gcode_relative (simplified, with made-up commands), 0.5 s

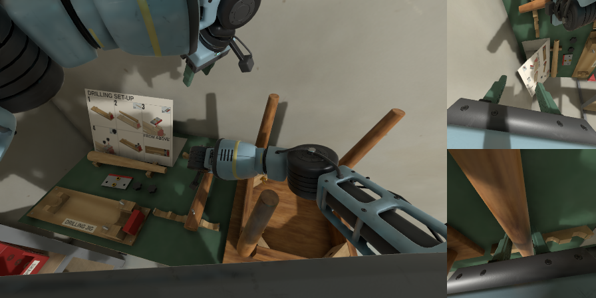R 569 36 27, 41 -11 -91, 27 96 0, 37. L 605 48 426, 46 39 -80, -73 68 -10, 60. Base. Camera 172 -3 613, 66 -3 -75, -5 -100 0

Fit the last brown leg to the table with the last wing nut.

T1 G91 G1 X-26.4 Y6.6 Z73.5 A0.0 B0.0 C0.0 S31.8
T2 G91 G1 X0.0 Y0.0 Z0.0 A0.0 B0.0 C0.0 S28.0
